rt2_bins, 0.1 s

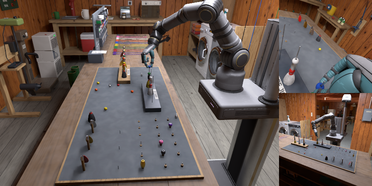R 458 -117 163, -13 28 -95, 91 42 0, 5, tips 13 26 105, 13 51 105, 5 37 60. Base. Camera 572 907 535, -5 -88 -46, -100 6 0

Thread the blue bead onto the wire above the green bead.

0 128 127 124 128 128 128 248 128 126 129 128 129 129 128 128 128 128 128 128
